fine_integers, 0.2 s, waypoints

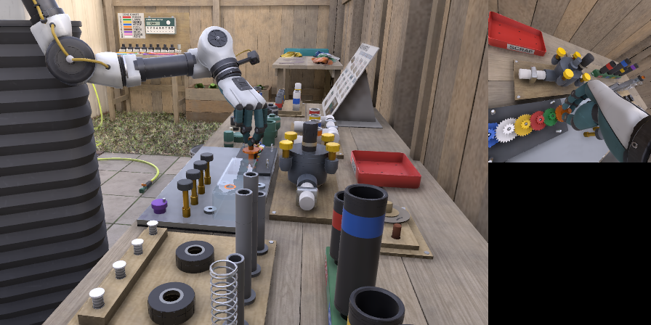R 465 -414 90, 1 -2 -100, 31 -95 2, 5, tips 15 35 125, 24 54 125, 6 56 126, -10 41 61, -21 40 55. Base. Camera 127 -1180 326, 36 87 -33, 92 -39 0
46491,-41392,9047,30792,4850,74,451,1483,3547,12458,2376,5439,12522,584,5558,12559,-978,4114,6089,-2103,4050,5485,0,0,0

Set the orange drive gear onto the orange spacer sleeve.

46487,-41388,8693,30790,4850,70,0,1508,4055,12311,2405,5220,12529,574,5261,12421,-989,4130,6079,-2061,4050,5469,7,41,4
